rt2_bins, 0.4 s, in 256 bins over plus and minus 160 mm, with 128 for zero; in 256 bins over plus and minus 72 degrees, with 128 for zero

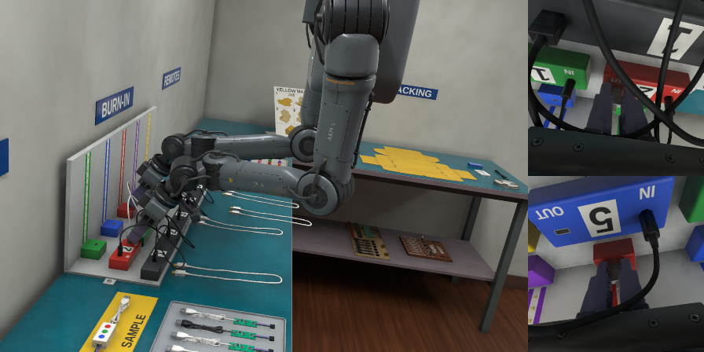R 519 -179 50, 52 0 -86, 0 100 0, 15. L 450 45 50, 52 0 -86, 0 100 -1, 15. Base. Camera 148 1174 605, 1 -95 -30, -99 -5 14

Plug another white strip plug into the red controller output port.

0 133 128 137 128 125 128 254 132 127 137 128 126 128 255 128 128 128
